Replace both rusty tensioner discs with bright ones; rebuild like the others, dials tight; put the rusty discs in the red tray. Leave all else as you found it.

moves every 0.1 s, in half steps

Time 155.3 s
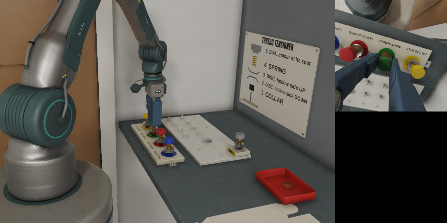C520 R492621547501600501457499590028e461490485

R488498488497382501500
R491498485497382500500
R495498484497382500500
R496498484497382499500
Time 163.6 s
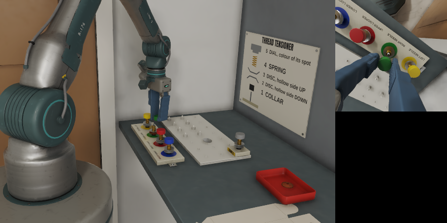C520 R496617549500600500440500580028e462490485

R577504538501518498500
R583510542501520498500
R583514542501520498500
R581516539501520498500
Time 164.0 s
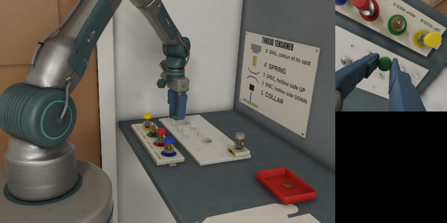C520 R514620558500600499452500588028e472500492

R577516538501520498500
R563518531501516498500
R545520523501512498500
R521516511
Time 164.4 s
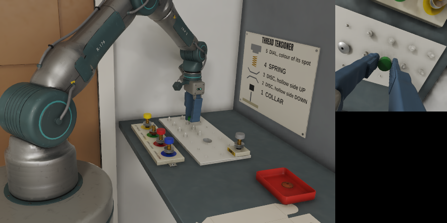C520 R528624565500600499463501593028e481511498

R507510503
hold
hold
R496498499
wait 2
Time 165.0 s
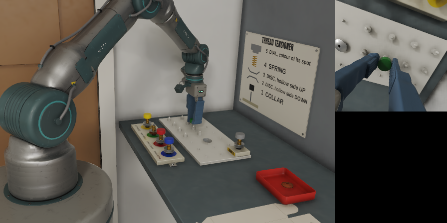C520 R529626566501600500464501593028e481512498

hold
R499502497
R500506496
R498510495
R497510497
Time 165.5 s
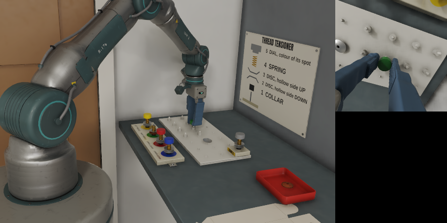C520 R529628565500600500464501593028e482513499

hold
hold
hold
R498500499
R498502499500500500511
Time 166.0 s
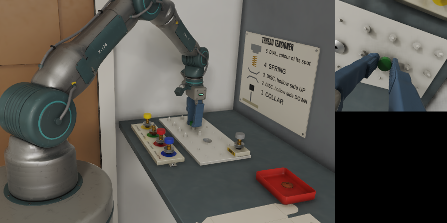C520 R529629565501600500464501593028e482513499

hold
hold
hold
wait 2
R497498501
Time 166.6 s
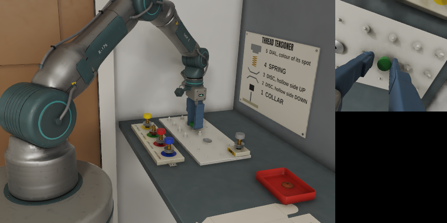C520 R529629565500600500464501593039e482513499

R496496505
R496488505
R496478500
R493464497
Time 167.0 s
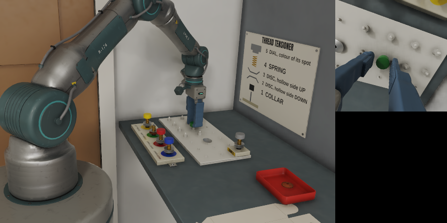C520 R529628566500600500464501593039e481513499

R486454492502502501500
R466456482504502501500
R446466473506500502500
R427476467506500502500
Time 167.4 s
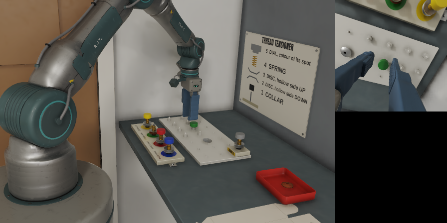C520 R522619563500600502465498593039e477504494

R416484461508500503500
R411488458508500503500
R413488458508500503500
R416492460507500504500
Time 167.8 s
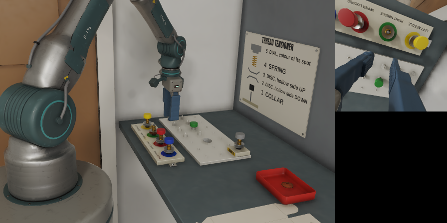C520 R504617555498600508465492593039e467492485

R426498462505500504500
R445508473503500503500
R465516484
R483516493501500502500
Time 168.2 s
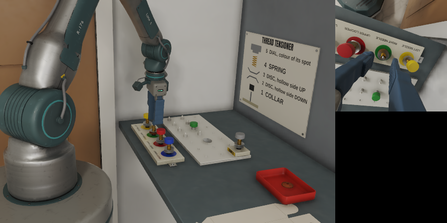C520 R492619549497599511465488593039e461487481

R495512496
hold
hold
hold
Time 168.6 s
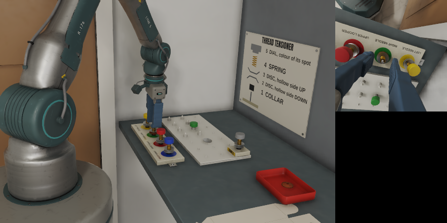C520 R491620548496599512465488593039e462488482

R499504498
R500512500
R500524500
R500530500
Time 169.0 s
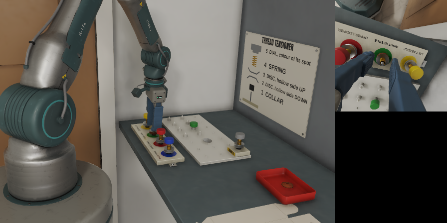C520 R492625549496599512465488593039e463489484

R498528499
R499518498
R501506496
R502500492
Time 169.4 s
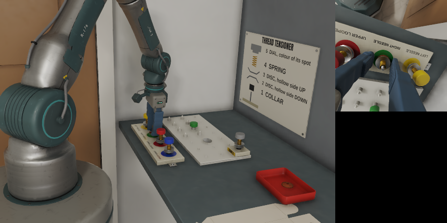C520 R492628548496599512465488593039e464491486

hold
hold
hold
R499496498500500500486
hold
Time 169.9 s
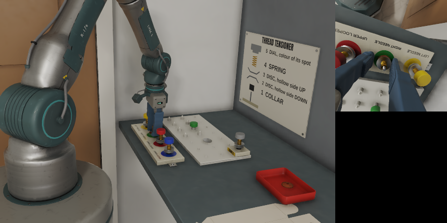C520 R492628548496599512465488593039e464491486

hold
R498498499
hold
hold
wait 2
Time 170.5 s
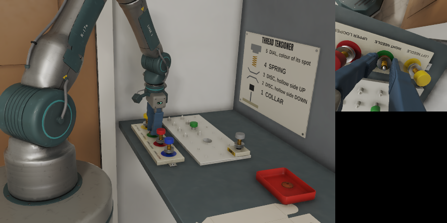C520 R492628548496599512465488593030e464491486

R499496498
R499492498
R501486498
R500480500
